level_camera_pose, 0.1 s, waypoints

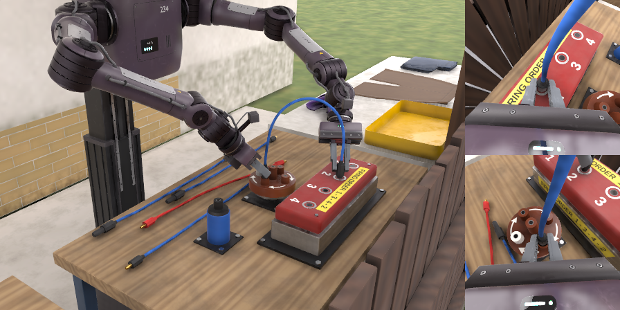R 87 571 1148, 63 72 28, 41 -1 -91, 17. L 289 545 1121, -6 72 -69, -99 1 10, 20. Base. Camera 1534, 0 42 91, 100 -1 0
R522643537563572528541499409017 L572636530494572431401501510020 B500500500

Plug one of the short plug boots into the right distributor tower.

R522647537560575528541500409000 L572642530494573432400500510000
